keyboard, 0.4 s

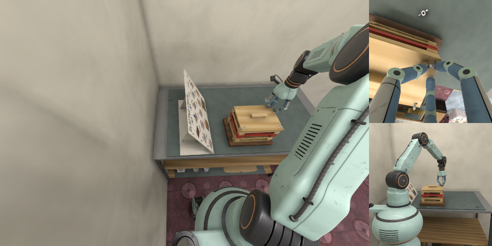R 472 545 459, 0 100 0, 99 0 -15, 21, tips 0 -14 147, 17 8 146, -20 11 146. Base. Camera 737, 0 84 54, 100 0 0

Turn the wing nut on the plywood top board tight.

> a4 r1 s1 e17 x4 thumb 0 -1 -1
